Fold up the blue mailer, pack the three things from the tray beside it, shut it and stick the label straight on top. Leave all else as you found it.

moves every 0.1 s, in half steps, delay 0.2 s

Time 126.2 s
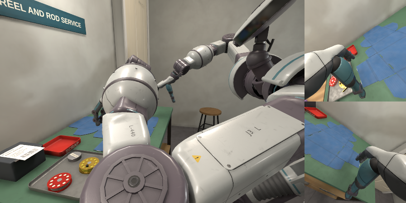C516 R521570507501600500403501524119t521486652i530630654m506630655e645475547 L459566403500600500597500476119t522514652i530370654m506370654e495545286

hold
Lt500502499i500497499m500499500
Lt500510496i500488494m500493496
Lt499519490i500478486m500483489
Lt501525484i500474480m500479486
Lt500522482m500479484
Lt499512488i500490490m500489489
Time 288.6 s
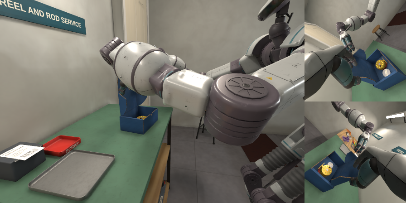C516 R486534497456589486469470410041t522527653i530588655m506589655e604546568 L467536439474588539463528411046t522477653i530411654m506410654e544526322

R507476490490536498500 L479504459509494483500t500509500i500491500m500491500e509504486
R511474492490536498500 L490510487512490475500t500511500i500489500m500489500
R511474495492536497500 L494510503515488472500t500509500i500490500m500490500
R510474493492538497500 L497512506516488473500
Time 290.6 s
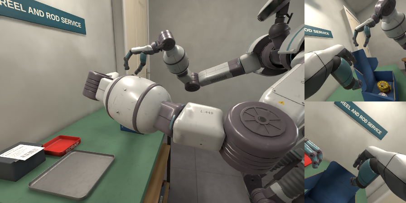C516 R471514477459591512413458526041t522527653i530588655m505588655e574544536 L462542433513571569522566428070t521487653i530397654m506397654e551541319

hold
L501500501
hold
hold
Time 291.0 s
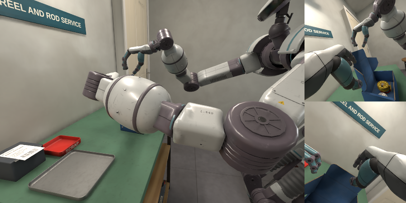C516 R470514477460591513414458528041t522527653i530588655m505588655e573544534 L462542433513571569522566428070t521487653i530397654m506397654e551541319

R499500499 L500500497
R499500499
hold
hold
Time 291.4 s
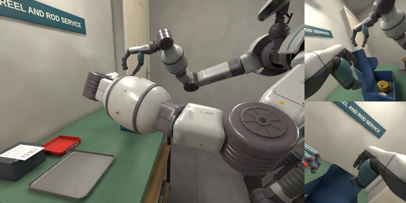C516 R470514476460591513414458528041t522527653i530588655m505588655e573544534 L462542433513571569522566428070t521487653i530397654m506397654e551541319

hold
R489538505500508500500t500501500i500498500m500499500
R477572511500516500500t500502500e510528493
R477572508500514500500t500509499i500494499m500496499
R487544504t500502500i500498500m500497500
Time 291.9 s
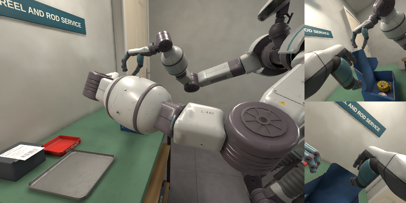C516 R468522477461591515415458533039t522528653i530587655m505588655e574547533 L462542433513571569522566428070t521487653i530397654m506397654e551541319

R496530501501502501500t500503500i500495500m500495500
R501522501t500502500m500496500
R501518501t500503500i500495500m500495500
R500520500t500504500i500495500m500495500
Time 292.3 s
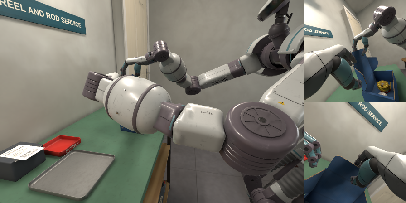C516 R466530478461590517417457536030t522532653i530582655m505583654e576551533 L462542433513571569522566428070t521487653i530397654m506397654e551541319

R499516499t500506500i500495500m500495500
R499508499t500504500i500495500m500495500
R500502500t500506500i500495500m500495500
R500504500t499503500i500495500m500495500
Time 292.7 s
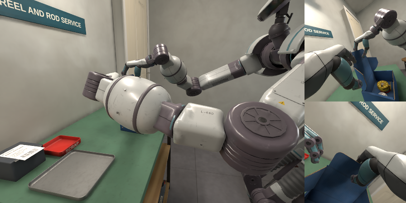C516 R466533478461590517417457536018t522538653i530576655m506577654e577552533 L462542433513571569522566428070t521487653i530397654m506397654e551541319

R500504500t499503500i500495500m500495500
R500504500t500503500i500495500m500495500
Rt500503500i500495500m500495500
Rt500503500i500495500m500495500
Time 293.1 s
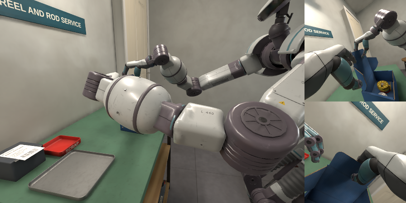C516 R466534478461590517417457536009t521542653i530571655m506571655e577553533 L462542433513571569522566428070t521487653i530397654m506397654e551541319

Rt500499500i500498500m500498500
R500502500501500501500t501508498i500495498m500498499
R504504499507500513500t502516495i500491496m501497498
R511506497511500526500t502521493i499489495m501495497e525520523
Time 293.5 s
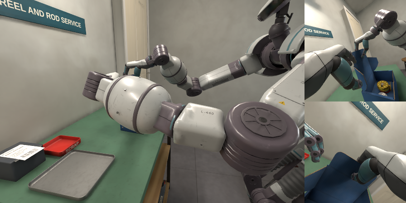C516 R466534478460590517417457535004t521543653i530567655m506567654e578553533 L462542433513571569522566428070t521487653i530397654m506397654e551541319

R514506495514500531500e531524526
R514508495514500534500i499489496m500495498e532526522
R513510493514500534500t502519494
R513512493515498533500
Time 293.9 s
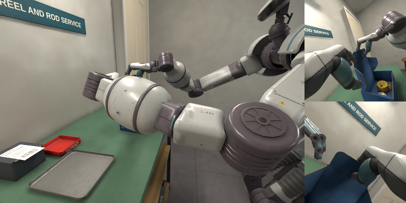C516 R468534477443578525428438531000t521546652i529565654m506566654e583558537 L462542433513571569522566428070t521487653i530397654m506397654e551541319

R511514495515498533500
R513516496515500533500
R511520495516500534500e529526513
R511522495515500536500e529522513
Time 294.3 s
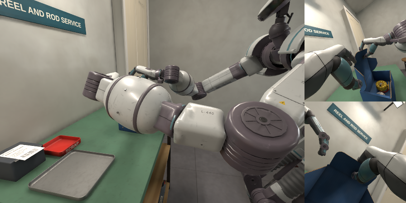C516 R470535476426560531445420524000t521546653i529565654m506566654e590564540 L462542433513571569522566428070t521487653i530397654m506397654e551541319

R510524496515500533500e527522510
R507526496515500533500i500488495m500494497e524522505
R506530497515500533500e523522503
R504534496515500533500e520520500
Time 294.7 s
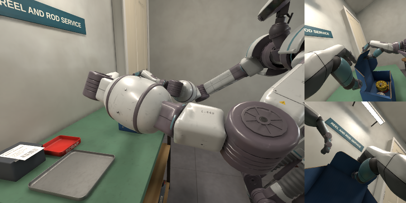C516 R472537475414536537467407515000t521548652i529566654m506567654e595568542 L462542433513571569522566428070t521487653i530397654m506397654e551541319

R503538497515500533500t502515494m501492496e514518497
R501538499515500530500
R499530499508500517500
R496518499503500506500 L497502500
